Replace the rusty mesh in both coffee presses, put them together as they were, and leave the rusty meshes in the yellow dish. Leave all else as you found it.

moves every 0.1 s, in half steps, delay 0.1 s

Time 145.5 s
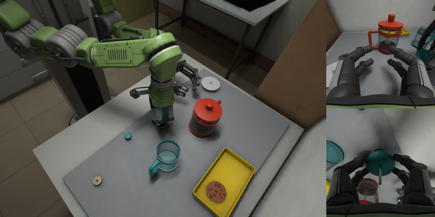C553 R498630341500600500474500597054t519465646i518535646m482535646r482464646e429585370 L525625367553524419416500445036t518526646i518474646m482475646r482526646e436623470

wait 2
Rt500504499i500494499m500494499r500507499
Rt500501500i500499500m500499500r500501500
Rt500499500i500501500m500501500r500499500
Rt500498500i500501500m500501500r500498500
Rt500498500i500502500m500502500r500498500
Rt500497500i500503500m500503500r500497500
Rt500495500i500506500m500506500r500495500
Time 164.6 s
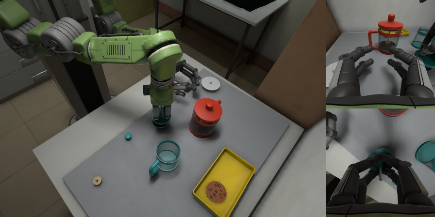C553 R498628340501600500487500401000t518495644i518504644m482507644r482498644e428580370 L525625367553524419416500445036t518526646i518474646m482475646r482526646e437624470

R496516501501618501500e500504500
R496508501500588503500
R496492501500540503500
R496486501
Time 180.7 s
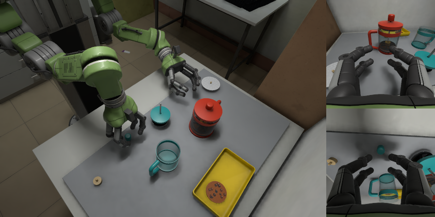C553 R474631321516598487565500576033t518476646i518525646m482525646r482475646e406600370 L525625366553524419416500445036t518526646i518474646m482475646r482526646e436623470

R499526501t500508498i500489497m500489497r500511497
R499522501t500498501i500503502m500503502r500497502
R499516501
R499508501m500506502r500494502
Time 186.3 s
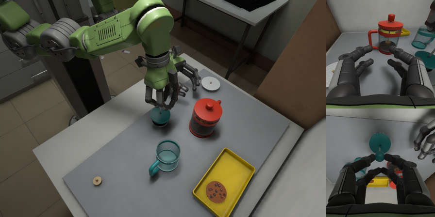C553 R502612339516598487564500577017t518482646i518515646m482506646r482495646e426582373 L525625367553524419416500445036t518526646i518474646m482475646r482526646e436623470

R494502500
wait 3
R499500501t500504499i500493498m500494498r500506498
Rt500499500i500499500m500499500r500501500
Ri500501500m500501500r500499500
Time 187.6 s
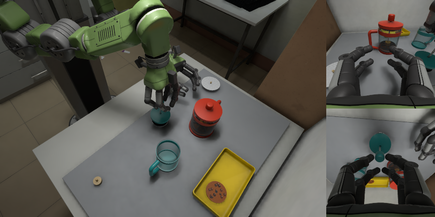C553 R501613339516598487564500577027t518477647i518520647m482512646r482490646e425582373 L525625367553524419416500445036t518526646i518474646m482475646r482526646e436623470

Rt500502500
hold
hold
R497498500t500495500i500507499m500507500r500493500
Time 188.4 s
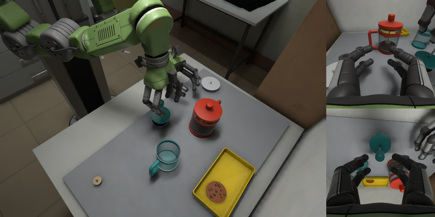C553 R501613339516598487564500577063t518460647i518539647m482539646r482461647e425582373 L525625367553524419416500445036t518526646i518474646m482475646r482526646e436623470

R489526505510502513500
R487536507514500517500
R486542508517498520500
R489542508514500514500
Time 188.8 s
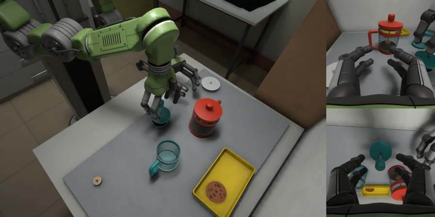C553 R499619340505600495564500577071t518457647i518543646m482543646r482457647e427581371 L525625367553524419416500445036t518526646i518474646m482475646r482526646e436622470

R493542504507500507500
R494544503
R496544501
R497540500
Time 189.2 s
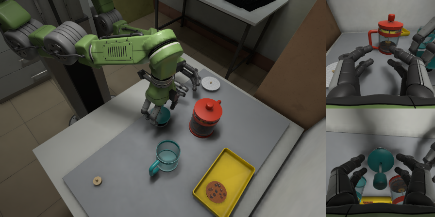C553 R498630341500600500564500577071t518457647i518543646m482543646r482457647e428584370 L525625367553524419416500445036t518526646i518474646m482475646r482526646e436622470

R497532500
R497524500
R497520500
R499516501
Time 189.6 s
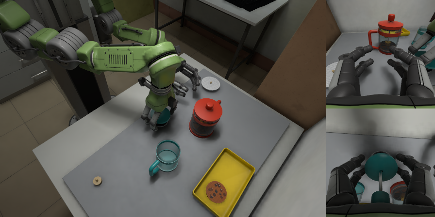C553 R498636341500600500564500577071t518457647i518543646m482543646r482457647e428588370 L525625367553524419416500445036t518526646i518474646m482475646r482526646e436622470

R497520503
R496528501
R497534500
R494540500
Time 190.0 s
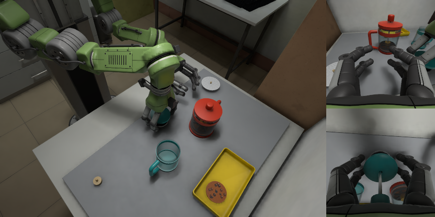C553 R498637341502600499564500577071t518457647i518543646m482543646r482457647e428589370 L525625367553524419416500445036t518526646i518474646m482475646r482526646e436622470

R493546501
hold
hold
hold
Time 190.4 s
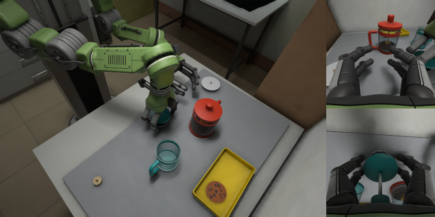C553 R498637341502600499564499577071t518457647i518543646m482543646r482457647e428589370 L524625367553524419416500445036t518526646i518474646m482475646r482526646e436622470

R494534500
R493520501
R496504501
R496488501
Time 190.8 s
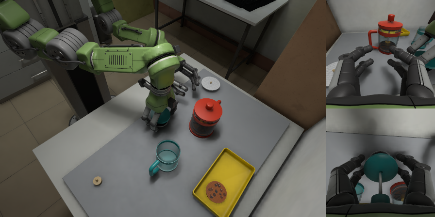C553 R498637341501600500564500577071t518457647i518543646m482543646r482457647e428589370 L525625367553524419416500445036t518526646i518474646m482475646r482526646e436622470

R496478501
R497468503
R496454504
R496446501
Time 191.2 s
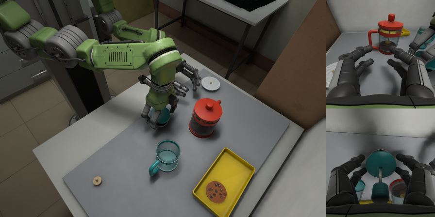C553 R498630341500600500564500577071t518457647i518543646m482543646r482457647e428584370 L525625367553524419416500445036t518526646i518474646m482475646r482526646e436622470

R497454500
R499466499
R500482500
R499494501
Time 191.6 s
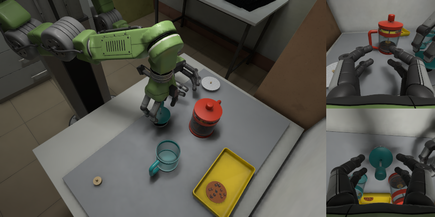C553 R498623341500600500564500577071t518457647i518543646m482543646r482457647e429579370 L525625367553524419416500445036t518526646i518474646m482475646r482526646e436622470

hold
R496498501
hold
R497498500t500503500i500497500m500497500r500503500
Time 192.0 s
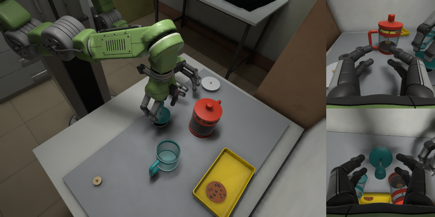C553 R498622341500600500564500577071t518457647i518543646m482543646r482457647e428579370 L525625367553524419416500445036t518526646i518474646m482475646r482526646e436622470

R499492499494494494500t500509500i500491500m500491500r500508500
R499486499489484486500t500512500i500488500m500488500r500512500
R497482500485478479500t500512500i500488500m500488500r500512500
R497478500482474473500t500510500i500489500m500489500r500512500
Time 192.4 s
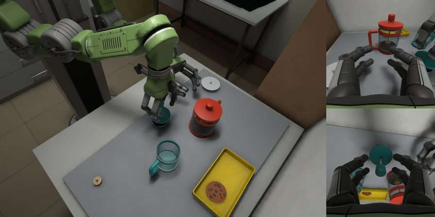C553 R498620341508600495558500582052t518467647i518535646m482535646r482465647e426581371 L525625366553524419416500445036t518526646i518474646m482475646r482526646e436622470

R499474501482472470500t500509498i500487498m500487498r500512498
R499474501485470470500t500502500i500499500m500499500r500501500
R499474501486470469500t500502500i500497500m500497500r500503500
R497474500489472469500t500513496i500482494m500482494r500519494
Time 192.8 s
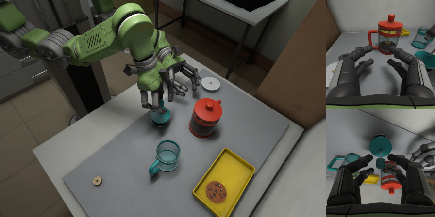C553 R499615341532594487539500592034t518475646i518525646m482525646r482474646e418592375 L525625367553524419416500445036t518526646i518474646m482475646r482526646e436622470

R497476500491476473500t500500501i500499500m500499500r500501500
R499480501493482479500t500497501i500504501m500504501
R499488501496490487500r500490503
hold
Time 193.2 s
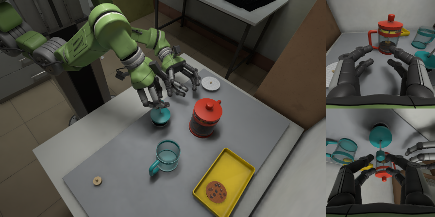C553 R499610341551585487523501597030t518476646i518522646m482522646r482478646e411600376 L525625366553524419416500445036t518526646i518474646m482475646r482526646e436622470

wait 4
R499500501
hold
R499500501
hold
hold
R500502500t500502500i500498500m500498500r500502500
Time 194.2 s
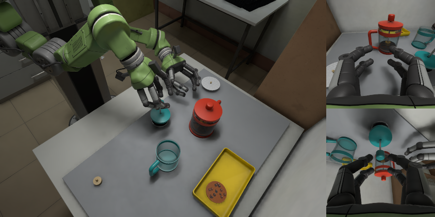C553 R500610341551585487523501597034t518475646i518525646m482525646r482475646e410601376 L525625367553524419416500445036t518526646i518474646m482475646r482526646e436622470

R503506500501500499500t500508498i500489498m500489498r500511497
R504508499t500502500i500498500m500498500r500503500
R504508499t500499501i500501501m500501501r500499501
Rt500496501
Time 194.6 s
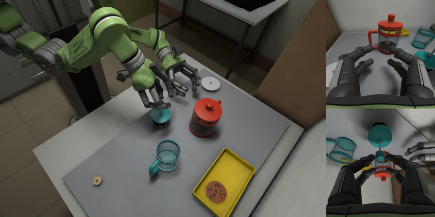C553 R501611341552585488523500597023t518480646i518519645m482519645r482481645e410601376 L525625367553524419416500445036t518526646i518474646m482475646r482526646e436622470

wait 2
Rr500499500
Rt500503500i500497500m500497500r500503500
Rt500505500i500495500m500495500r500506500
Rt500505500i500495500m500495500
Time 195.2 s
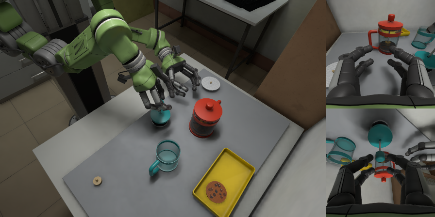C553 R501612341552585488523500597030t518477647i518523647m482523647r482477647e410601376 L525625367553524419416500445036t518526646i518474646m482475646r482526646e436622470

Rt500505500i500495500m500495500r500506500
Rt500505500i500495500m500495500r500506500
Rt500501500i500498500m500495500r500506500
Rt500499500i500500499m500495500r500506500
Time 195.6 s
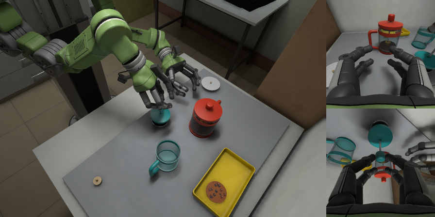C553 R501612341552585488523500597019t518482647i518518647m482516647r482485647e410601376 L525625366553524419416500445036t518526646i518474646m482475646r482526646e436622470

Rm500495500r500506500
Rm500494500r500506500
Rm500494500r500506500
Rm500494499
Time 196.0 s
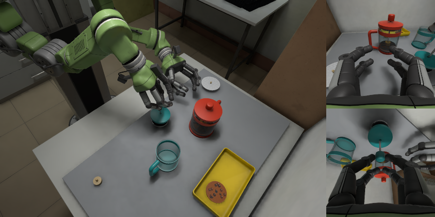C553 R501612341552585488523500597021t518481647i518518646m482511647r482492647e410601376 L525625366553524419416500445036t518526646i518474646m482475646r482526646e436622470

Rt500507498i500492498m500491496r500509496
Rt500521491i500473487m500474484r500526483
Rt500531483i500459474m500461470r500540468
Rt500533480i500455469m500458465r500542463
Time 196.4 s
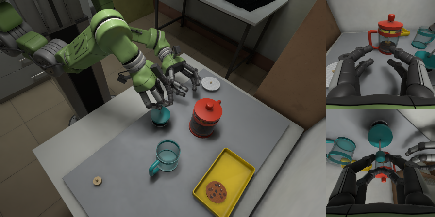C553 R501612341552585488523500597017t518484646i518516646m482506646r482495646e410601376 L525625366553524419416500445036t518526646i518474646m482475646r482526646e436622470

Rt500533480r500542464
Rt500532481e511510495
Ri500455469
hold
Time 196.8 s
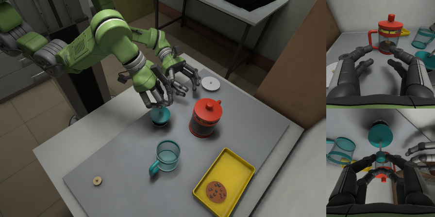C553 R501612341552585488523500597015t519485646i518516645m482505645r482496645e411602375 L525625367553524419416500445036t518526646i518474646m482475646r482526646e436622470

hold
hold
hold
R497496500
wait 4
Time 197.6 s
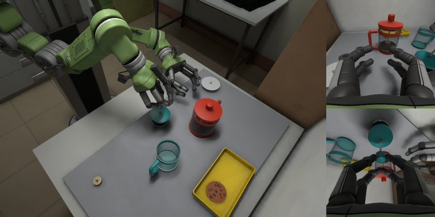C553 R501612340552585488523500597015t519485646i518516645m482505645r482496645e411602375 L525625366553524419416500445036t518526646i518474646m482475646r482526646e436622470

R497490503 L499496501t500506500i500494500m500493500r500506500
R496480501 Lt500512500i500488500m500488500r500512500
R497472500 L497496500t500516500i500484500m500483500r500516500
R499464501 Lt500517500i500482500m500482500r500518500
R499448501e521474490 Lt500514500i500485500m500485500r500515500
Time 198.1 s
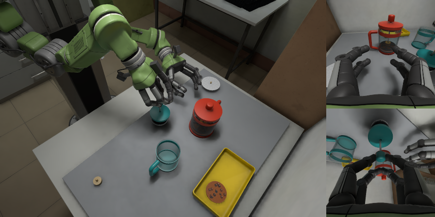C553 R501609340552585488523500597015t519485646i518516645m482505645r482496645e412600375 L525625366553524419416500445057t518537647i518464647m482464647r482536647e436622470

R499434501 Li500490500m500490500
R497426500
R497426500
R500436486
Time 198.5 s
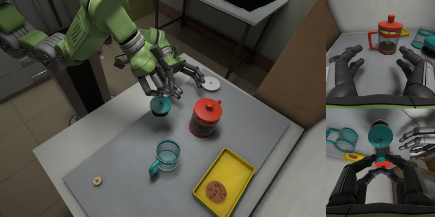C553 R501596340552585488523500597015t519485646i518516645m482505645r482496645e415593373 L525625366553524419416500445085t518551647i518450647m482450647r482550647e437622470

R503450469 L496498501
R505472451 L486502491500506500500
R507492438 L473504481500512500500
R507502432500500500500 L455506465501522499500
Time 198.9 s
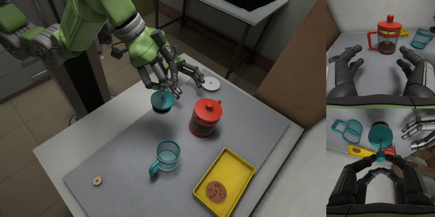C553 R502585332552585488523500597015t519485646i518516645m482505645r482496645e420583366 L523625365551524417415500448085t518551647i518449647m482449647r482550647e437623470

R507502432 L437506452501530499500
R508500434 L429506446500534500500
R508500434 L429504444497534500500
R508500434 L439504437497532500500
